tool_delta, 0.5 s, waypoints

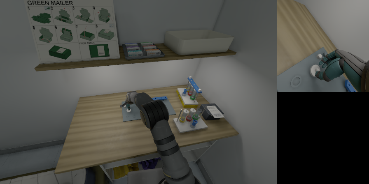R -81 654 581, 4 100 -9, -35 9 93, 21, tips 12 22 104, 18 56 106, 3 56 105. Base. Camera 710, 0 64 77, 100 0 0

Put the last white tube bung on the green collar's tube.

R498501511500500500496t500502501i500496500m500497500 B500501500
